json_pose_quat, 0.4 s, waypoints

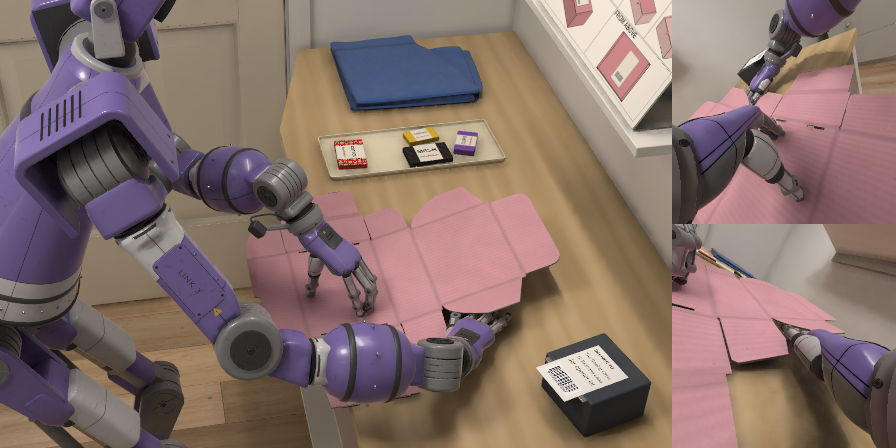R 600 -175 715, 20 29 -94, 62 70 35, 29, tips 56 103 75, 26 140 101, 4 154 102, -17 142 101. L 404 -43 768, 2 -1 -100, -77 63 -3, 84, tips 15 0 126, 21 -98 127, 4 -100 125, -12 -102 122. Base. Camera 143 -1427 2023, 15 78 -61, 98 -18 0
{"right": {"position": [0.600, -0.175, 0.715], "rotation": [0.043, 0.346, 0.921, 0.174], "gripper": 0.029, "thumb": [0.056, 0.103, 0.075], "index": [0.026, 0.140, 0.101], "middle": [0.004, 0.154, 0.102], "ring": [-0.017, 0.142, 0.101]}, "left": {"position": [0.404, -0.043, 0.768], "rotation": [0.008, -0.429, 0.903, -0.010], "gripper": 0.084, "thumb": [0.015, 0.000, 0.126], "index": [0.021, -0.098, 0.127], "middle": [0.004, -0.100, 0.125], "ring": [-0.012, -0.102, 0.122]}, "base": [0.000, 0.000, 0.000]}

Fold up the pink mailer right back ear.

{"right": {"position": [0.618, -0.168, 0.749], "rotation": [0.095, 0.241, 0.940, 0.223], "thumb": [0.055, 0.104, 0.074], "index": [0.027, 0.144, 0.094], "middle": [0.004, 0.153, 0.102], "ring": [-0.017, 0.145, 0.097]}, "left": {"position": [0.401, -0.042, 0.761], "rotation": [-0.001, -0.429, 0.903, 0.001], "thumb": [0.015, 0.001, 0.126], "index": [0.021, -0.099, 0.127], "middle": [0.004, -0.099, 0.126]}}
